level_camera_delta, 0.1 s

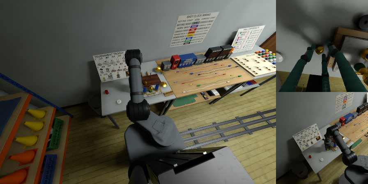R -37 827 568, 0 100 0, 40 0 92, 50. Base. Head -17 56. Camera 1613, 0 83 56, 100 0 0

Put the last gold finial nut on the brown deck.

R500505500501500500479 B500500500
